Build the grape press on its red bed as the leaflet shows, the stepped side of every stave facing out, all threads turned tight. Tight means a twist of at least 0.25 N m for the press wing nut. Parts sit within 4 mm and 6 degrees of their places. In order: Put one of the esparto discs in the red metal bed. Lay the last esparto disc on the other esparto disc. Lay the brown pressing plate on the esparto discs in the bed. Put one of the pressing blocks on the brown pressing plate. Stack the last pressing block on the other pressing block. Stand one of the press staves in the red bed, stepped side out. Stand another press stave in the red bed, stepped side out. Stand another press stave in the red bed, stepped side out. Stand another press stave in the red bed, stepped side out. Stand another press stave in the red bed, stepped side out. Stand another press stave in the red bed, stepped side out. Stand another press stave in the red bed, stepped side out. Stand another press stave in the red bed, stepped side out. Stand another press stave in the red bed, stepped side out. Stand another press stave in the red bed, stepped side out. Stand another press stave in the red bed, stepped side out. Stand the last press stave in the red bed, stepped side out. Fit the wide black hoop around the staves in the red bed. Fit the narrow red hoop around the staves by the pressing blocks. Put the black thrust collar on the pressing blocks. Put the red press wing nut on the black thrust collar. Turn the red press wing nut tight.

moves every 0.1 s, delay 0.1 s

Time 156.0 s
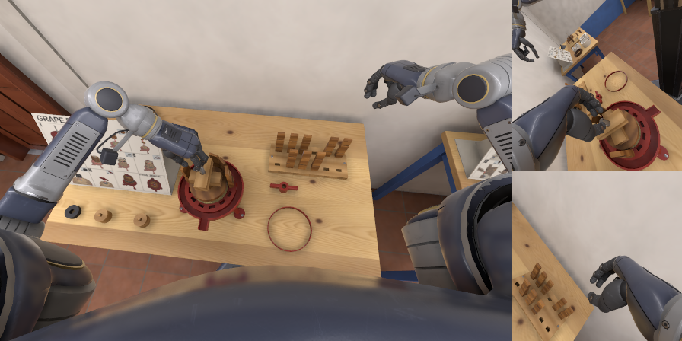C565 R577609350494598517473482595016t515531624i524563625m506562625r490540566l478539559e620581249 L457634317501600499402501517017t515469624i524437625m507437625r490460566l479461559e389599264 E495565

B499486514
hold
L496500497
hold
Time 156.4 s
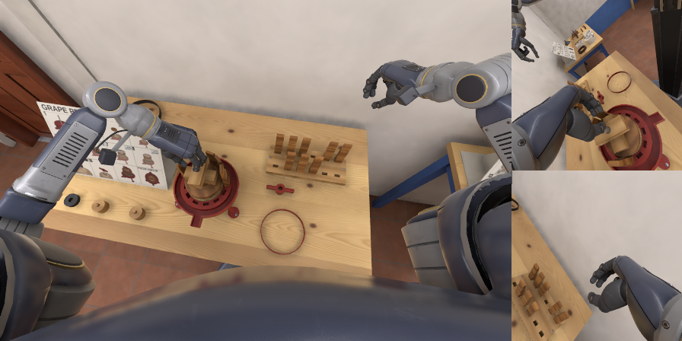C565 R576609349495598517473483595016t515531624i524563625m506562625r490540566l478539559e620581249 L456634317501600498402501517017t515469624i524437625m507437625r490460566l479461559e389599263 E495565

hold
hold
hold
hold
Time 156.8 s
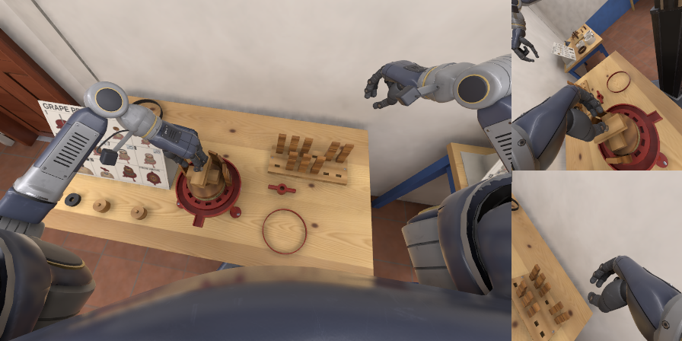C565 R578608349495598517473483595016t515531624i524563625m506562625r490540566l478539559e622581249 L458634317502600499402502517017t515469624i524437625m507437625r490460566l479461559e391599263 E495565

hold
hold
L509505507500493500500t500501500m500499501
L522510515500485500500i500499500
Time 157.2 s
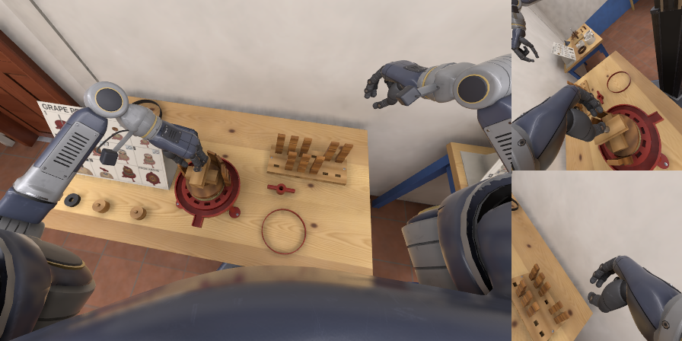C565 R577608349495598517473483595016t515531624i524563625m506562625r490540566l478539559e622581249 L458634317501600499402502517017t515469624i524437625m507437625r490460566l479461559e391599263 E495565

L531514522500480500500m500499500
L536516526501477500500t500501500m500499500
L539517528501475501500
L538517528501474500500t500501500i500499500e520509518
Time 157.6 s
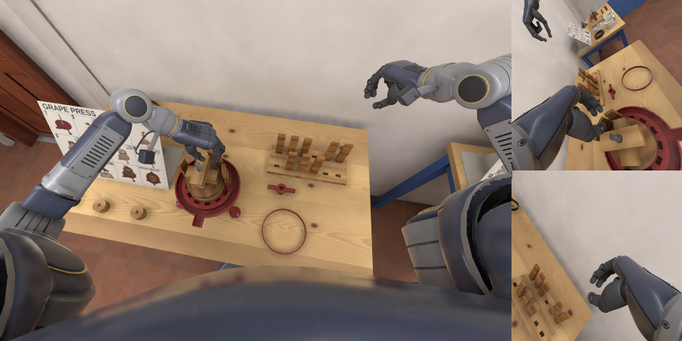C565 R577608349495598517473483595016t515531624i524563625m506562625r490540566l478539559e622581249 L470640326501600498401501489020t515470624i524436625m507436625r490460566l479461559e397604268 E495565

L538517528501474500500
L538517527501475500500
L538517527502475500500
L538517528502474500500
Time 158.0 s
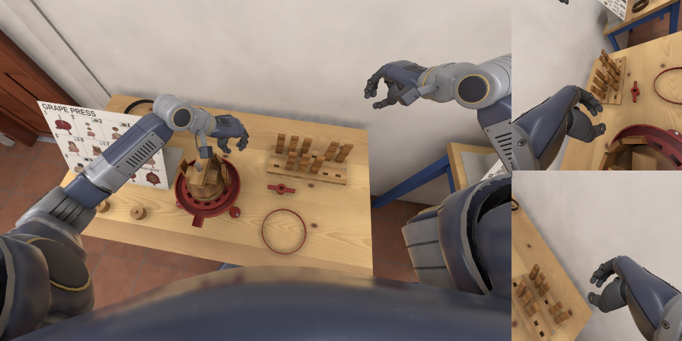C565 R577608349495598517473483595016t515531624i524563625m506562625r490540566l478539559e622581249 L487648339501600498412500453021t515471624i524435625m507435626r490460566l479461559e407608277 E495565

L538517528501474500500
L538517528501474500500
L538517528501474500500
L538517528501475501500e547494526
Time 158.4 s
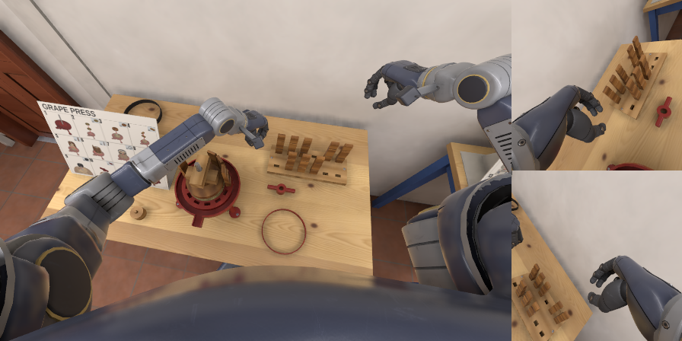C565 R577608349495598517473483595016t515531624i524563625m506562625r490540566l478539559e622581248 L504655351501600499436499423021t515471624i524435625m507435626r490460566l479461559e424611286 E495565

L538517528502475501500e551488526
L536516527502475500500e555485522
L528517521502480500500
L519517513501487500500
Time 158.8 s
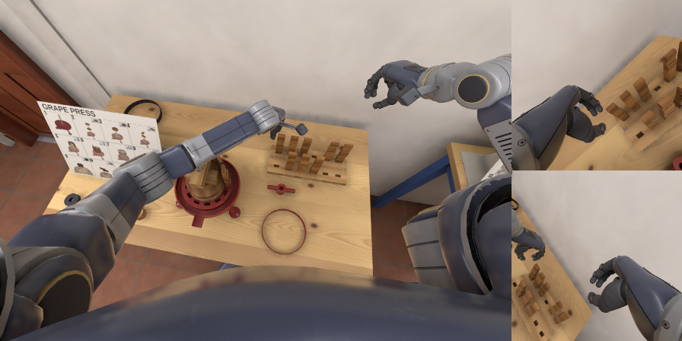C565 R577608349495598517473483595016t515531624i524563625m506562625r490540566l478539559e622581248 L521664364500600499469499405021t515471624i524435625m507435626r490460566l479461559e446606296 E495565

L508510506501493500500
L501502501
hold
hold
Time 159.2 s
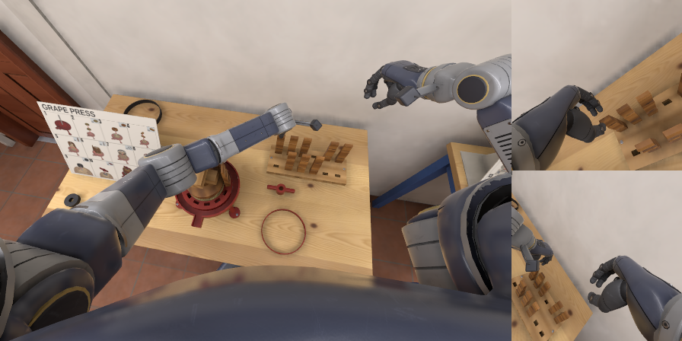C565 R577608349495598517473483595016t515531624i524563625m506562625r490540566l478539559e621581248 L526669367499600500482500402021t515471624i524435625m507435626r490460566l479461559e456604298 E495565

hold
hold
L499507499
L498514499t500497500i500503500m500502500
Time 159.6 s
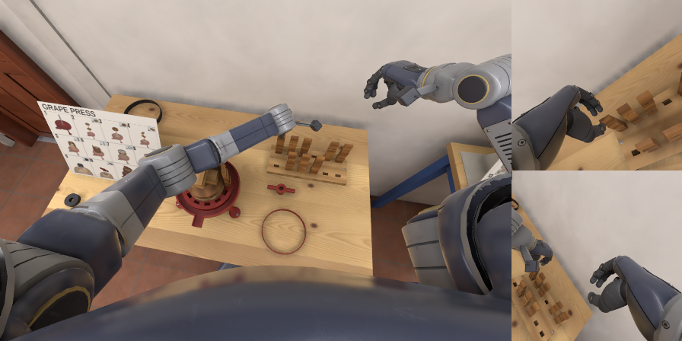C565 R577608349495598517473483595016t515531624i524563625m506562625r490540566l478539559e621581248 L526669367499600500481500402021t515471624i524435625m507435626r490460566l479461559e456604298 E495565

L498516499t501494499m500503499
L499514499t500498500m500502500
L498508499
hold
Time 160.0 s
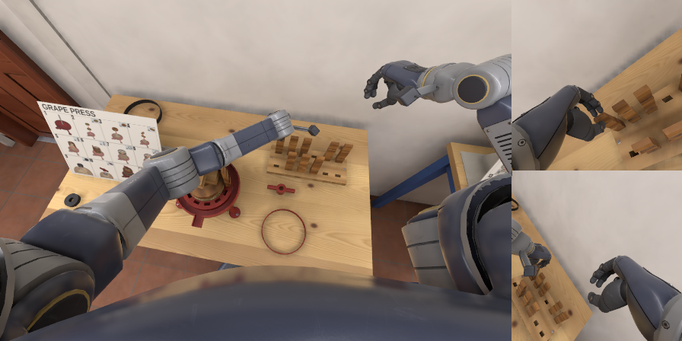C565 R577608349495598517473483595016t515531624i524563625m506562625r490540566l478539559e621581248 L526675368499600500481500402015t515467624i524438625m507438625r490460566l479461559e458604297 E495565

L499499499
Lt500496500i500504500m500505500
Lt500495500i500505500m500506500
Lt500495500i500505500m500506500
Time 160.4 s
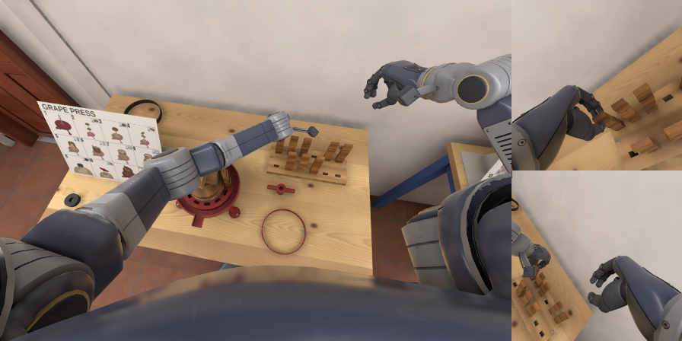C565 R577608349495598517473483595016t515531624i524563625m506562625r490540566l478539559e621581248 L526676368499600500481500402012t515467624i524440626m507440626r490460566l479461559e458604297 E495565

Lt500495500i500505500m500506500
Lt500498499i500501499m500502499
Lt501490496i499504498m499504497r500500499l500500499
Lt502482493i498507497m499507495r500500497l501500498
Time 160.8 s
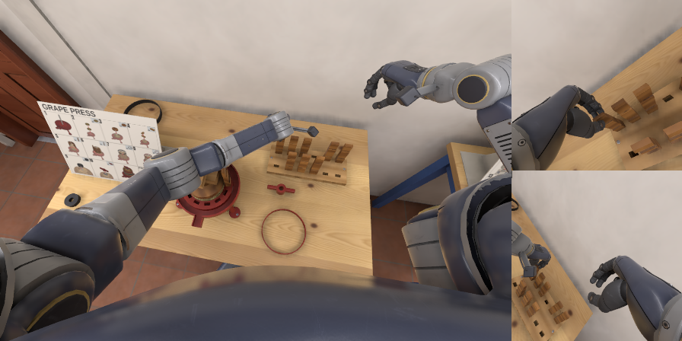C565 R577608349495598517473483595016t515531624i524563625m506562625r490540566l478539559e621581248 L526676368499600500481500402007t515465625i524443625m507444626r490460566l479461559e458604297 E495565

Lt502479492i498509497m499510495l501500497
Lr500500497
Lt502481493r500500497l501500497
Lr500500497
Lr500500497l500500498
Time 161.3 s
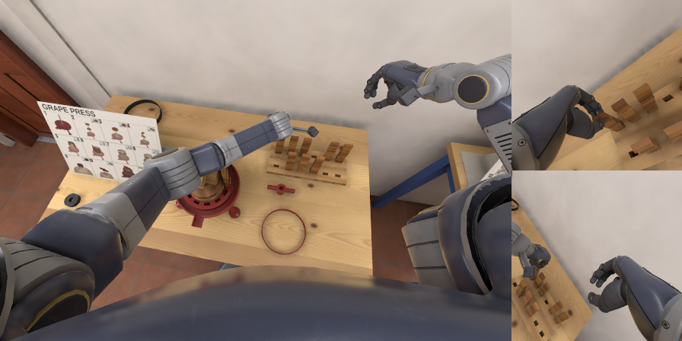C565 R577608349495598517473483595016t515531624i524563625m506562625r490540566l478539559e621581248 L526676368499600500481500402005t515463624i523443625m506444625r490460562l479461556e458604297 E495565

Lr500500497l500500498
L499497498
L499485499
L498472499500501500500r499499498l500499499
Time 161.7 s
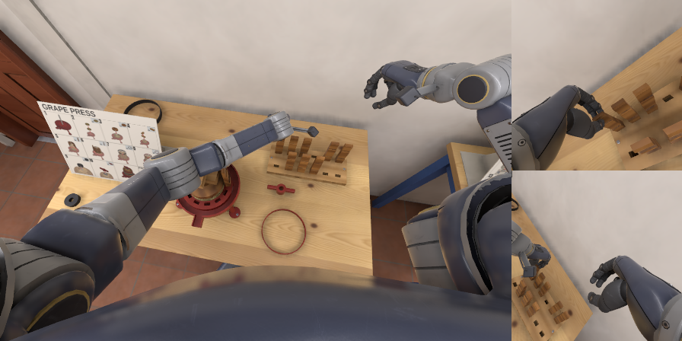C565 R577608349495598517473483595016t515531624i524563625m506562625r490540566l478539559e621581248 L526676367499600500481500402005t515463624i523443625m506444625r491460558l479461553e458604297 E495565

L492467497500508499500
L485469495500516499500e467502501
L478476494501523499500r500498499l500499499e461502499
L474482492501528499500e459501496
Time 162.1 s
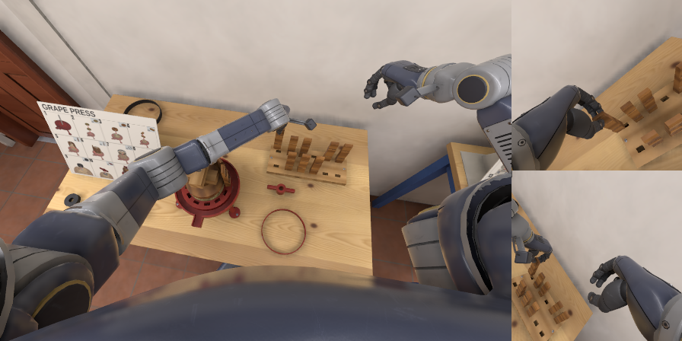C565 R577608349495598517473483595016t515531624i524563625m506562625r490540566l478539559e621581248 L523663367500600501470501405005t515463624i523443625m506444625r490459557l479460552e448605297 E495565

L473484491500531499500
L473484492500532499500
L473484493501532499500
L473484492500531499500
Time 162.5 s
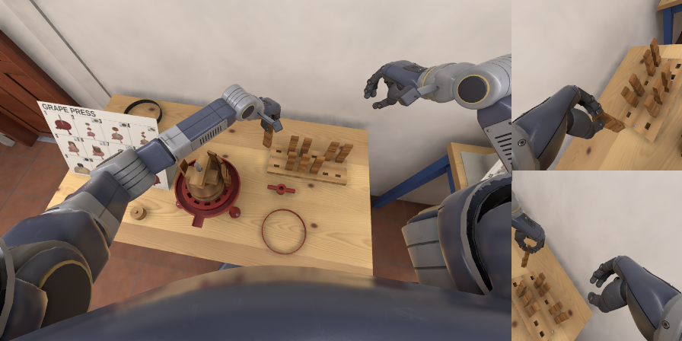C565 R577608349495598517473483595016t515531624i524563625m506562625r490540566l478539559e622581248 L512656364502600501431502427005t515463624i523443625m506444625r490458556l478459551e432605295 E495565

L473483492500531499500
L473483492500532498500
L472484493500532498500
L473484493500531499500
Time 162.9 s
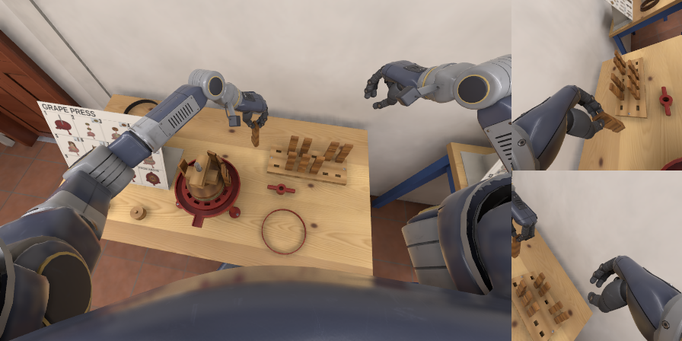C565 R577608349495598517473483595016t515531624i524563625m506562625r490540566l478539559e622581248 L500649361504600501406504467005t515463624i523443625m506444625r490458556l478459551e423601296 E495565

L473483493500531499500
L473484492499532499500
L473484492499532499500e504477518
L473484492499531499500e506475519
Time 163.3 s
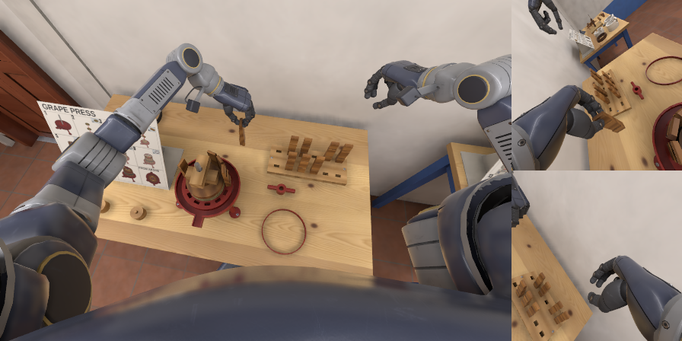C565 R577608349495598517473483595016t515531624i524563625m506562625r490540566l478539559e622581248 L489642358505600499401505514005t515463624i523443625m506444625r490458556l478459551e422595300 E495565

L473484493498531499500e511475518
L473483493498531499500e514475518
L474483492499531499500e514475518
L475484492499530500500
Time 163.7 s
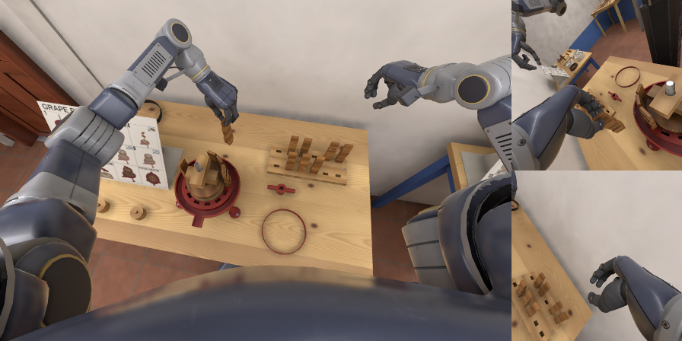C565 R577608349495598517473483595016t515531624i524563625m506562625r490540566l478539559e622581248 L477635355506600495419508558005t515463624i523443625m506444625r490458556l478459551e424585307 E495565

L478487493499526500500
L482490494498521500500t501481493i499510496m499509496r500499499l500499500
L484492494499519500500e508478510
L484493494499519500500e504468509
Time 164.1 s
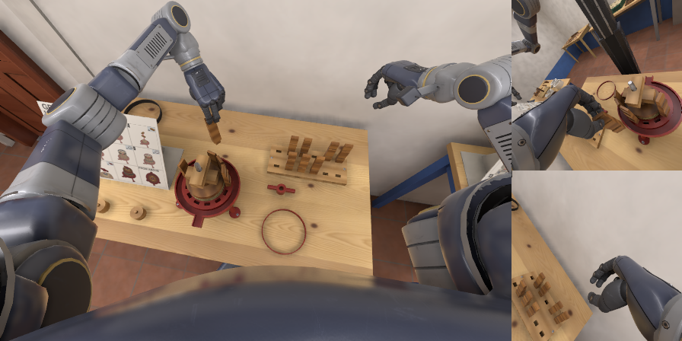C565 R577608349495598517473483595016t515531624i524563625m506562625r490540566l478539559e622581248 L468629353505600492447509584005t515463624i524443625m506444625r490457556l478459551e429577311 E495565

L483495494499519500500e506465509
L483497495500519500500e510467509
L483506495500518500500e513481507
L484524494499517500500e517502503
